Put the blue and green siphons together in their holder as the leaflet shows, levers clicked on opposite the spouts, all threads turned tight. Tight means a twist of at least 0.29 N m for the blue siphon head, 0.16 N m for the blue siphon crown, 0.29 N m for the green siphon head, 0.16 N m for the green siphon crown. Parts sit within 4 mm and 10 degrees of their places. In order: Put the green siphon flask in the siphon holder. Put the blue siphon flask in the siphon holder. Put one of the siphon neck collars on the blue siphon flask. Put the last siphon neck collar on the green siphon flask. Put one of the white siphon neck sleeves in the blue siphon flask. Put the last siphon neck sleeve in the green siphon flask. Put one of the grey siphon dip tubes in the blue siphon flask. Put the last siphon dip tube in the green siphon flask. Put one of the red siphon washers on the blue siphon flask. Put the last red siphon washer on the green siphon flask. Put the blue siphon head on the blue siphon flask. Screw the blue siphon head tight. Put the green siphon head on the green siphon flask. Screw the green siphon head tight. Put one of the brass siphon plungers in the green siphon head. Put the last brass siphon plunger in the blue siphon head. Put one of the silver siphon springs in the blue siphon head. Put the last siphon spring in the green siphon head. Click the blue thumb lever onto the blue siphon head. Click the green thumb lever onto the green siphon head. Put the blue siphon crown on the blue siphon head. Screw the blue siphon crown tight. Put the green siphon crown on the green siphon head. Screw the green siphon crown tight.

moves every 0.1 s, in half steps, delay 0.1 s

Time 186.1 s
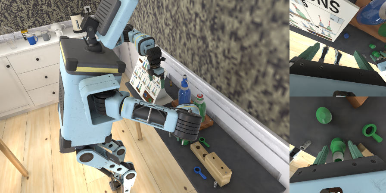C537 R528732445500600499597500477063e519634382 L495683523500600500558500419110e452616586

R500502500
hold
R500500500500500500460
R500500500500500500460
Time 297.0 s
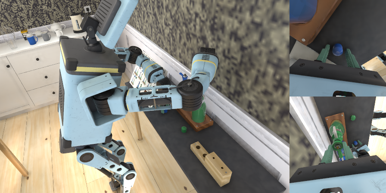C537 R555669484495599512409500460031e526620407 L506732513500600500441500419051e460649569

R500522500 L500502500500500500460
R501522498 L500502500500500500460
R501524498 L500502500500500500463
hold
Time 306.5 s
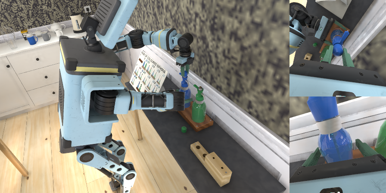C537 R544708522591514539540501408109e515655442 L540667519500600499575500566029e471616554

R500500500500500500460
R502500501500500500460
R501500498500500500490
R501500498500500500490
R501500498500500500490
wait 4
L500506500499526502500
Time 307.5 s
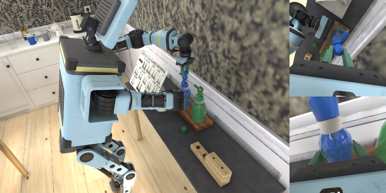C537 R544708522591514540540501408083e515655442 L540667519500600499575500566029e471616554

L500506500499556502500
L498506499499586502500e501500498
L498506499499608502500
L500506500501618503500
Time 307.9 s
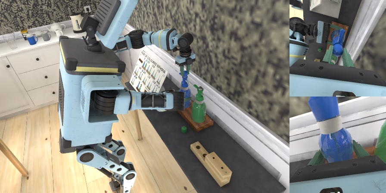C537 R544708522591514540540501408083e515655442 L540667519500600499594500534029e471616554

L500506500501620503500
L500506500500620504500e503502493
R501500498 L500506500500620504500
L500506500501618503500
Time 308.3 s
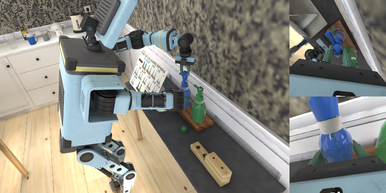C537 R544708522591514540540501408083e515655442 L540667519500600499587500450029e471616553

L499506502501618503500
L499506502501620503500e503500497
L500506500503620503500
L500506500503618503500
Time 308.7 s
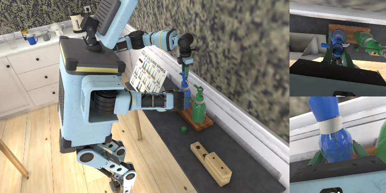C537 R544708522591514540540501408083e515655442 L540667519500600500517500401029e471617553

L500504500501620503500e501500498
R501500498498500499500 L500506500501620503500
L500504500502620501500
L500504500502620501500
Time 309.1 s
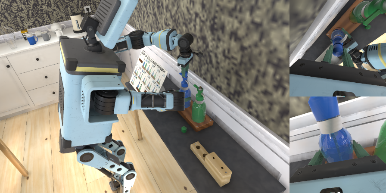C537 R544708522591514540540501408083e515655442 L540667519500600501435500424029e471617553

L500504500501618503500e499500502
L501504498501618503500
L501504498501620503500
L499504497499620502500e498502504
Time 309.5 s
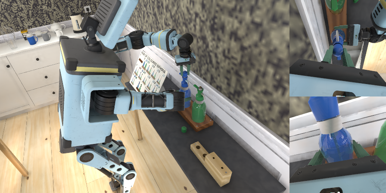C537 R544708522591514540540501408083e515655442 L540667519501600501400501501029e471617554

L498504499499620502500
L498504499499620502500
L498504499501618503500e500502500
L498504499501620503500
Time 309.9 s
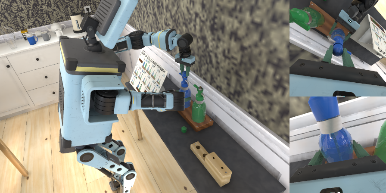C537 R544708522591514540540501408083e515655442 L540667519502600500437502578029e471618555

L498504499501616503500
L498504499501596503500
L498504499501574503500e501498498
L498504499501540503500
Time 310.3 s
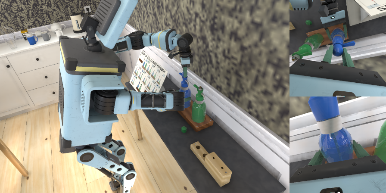C537 R544708522591514540540501408083e515655442 L540667519501600499514501599029e471619555

hold
hold
L500504500500502500515
hold
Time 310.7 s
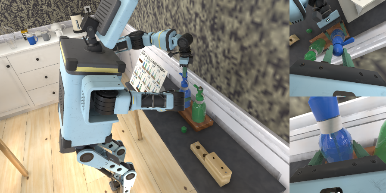C537 R544708522591514540540501408083e515655442 L540667519501600499531501595029e471618554

hold
hold
L500500500502494501500
L500500500502472501500
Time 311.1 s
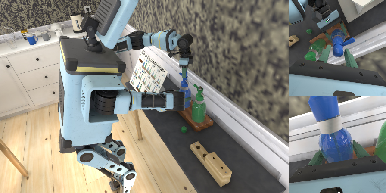C537 R544708522591514540540501408083e515655442 L540668519501600499532501595044e471618555

L500498500500446500500
L500498500500416500500
L500500500501394498500e500496500
L501500498501384498500
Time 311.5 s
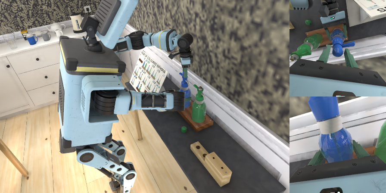C537 R544708522591514540540501408083e515655442 L540668519500600499495501600044e471618554

L500498500501382498500
L500498500500382500500e499496497
L498500499498382499500
L500498500501382498500
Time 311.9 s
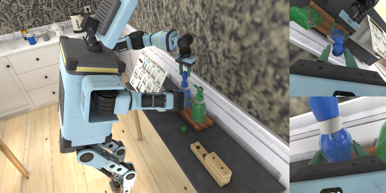C537 R544708522591514540540501408083e515655442 L540668519500600500420500561044e471618554

L500500500500384500500e502496496
L501500498500382500500
L501500498501382498500
L499500497501382498500e500498500
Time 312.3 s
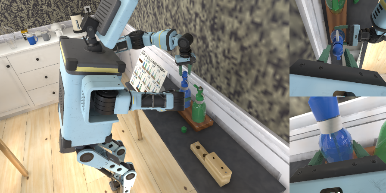C537 R544708522591514540540501408083e515655442 L540667519500600500403500477044e471617553

L500500500501384498500
L500500500501382498500
L498500499499382497500e502498501
L498500499499382497500
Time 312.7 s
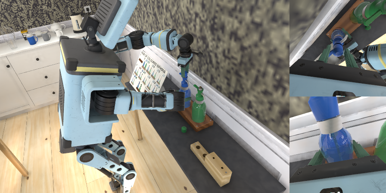C537 R544708522591514540540501408083e515655442 L540667519500600501455501411044e471617553

L500500500499382497500
L500502500500382500500e499496497
L500500500500382500500
L501498498501384498500
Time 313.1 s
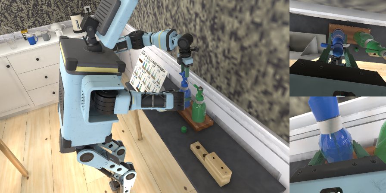C537 R544708522591514540540501408083e515655442 L540668519500600500540500408044e471617554

L500502500501388498500e500498500
L500500500501404498500
L500500500499428497460
L501500498498460499460
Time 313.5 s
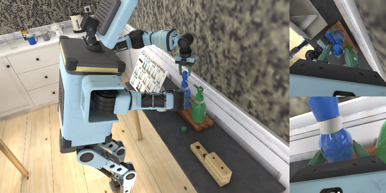C537 R544708522591514540540501408083e515655442 L540667519500600500594500466044e471616553

L500500500500486500464
hold
L498500499500506500500
L500500500499528502500
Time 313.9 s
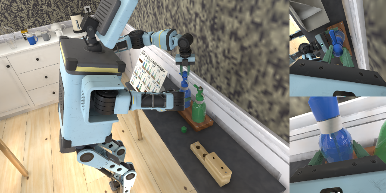C537 R544708522591514540540501408083e515655442 L540667519500600500599500483030e471616554

L500500500499554502500
L498500499501584503500e498496499
L498500499501606503500
L498500499501614503500
